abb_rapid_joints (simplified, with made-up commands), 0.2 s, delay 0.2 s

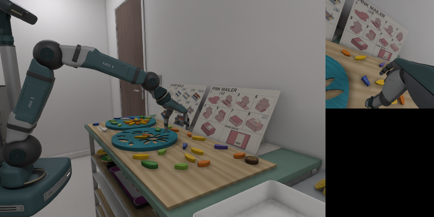R joints -18 14 98 30 16, 605 198 118, -3 16 -99, 100 8 -2, 51, tips 15 2 124, 15 91 125, 6 44 74. Torso joints 482. Base. Camera 551 -696 362, -1 98 -17, 100 0 -3
MoveAbsJ [-17.5,14.3,98.3,30.4,16.0], v10, fine, tool0;
g_MoveTo 50.5;
Set_thumb [15.2,2.0,124.3];
Set_index [15.2,91.3,125.4];
Set_middle [6.3,43.7,73.8];
Set_torso [481.9];
Set_base [0.0,0.0,0.0];

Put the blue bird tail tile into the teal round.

MoveAbsJ [-17.8,15.5,97.7,28.0,24.4], v80, fine, tool0;
g_MoveTo 32.3;
Set_thumb [15.3,14.9,124.4];
Set_index [15.2,78.6,125.5];
Set_middle [6.3,43.9,73.6];
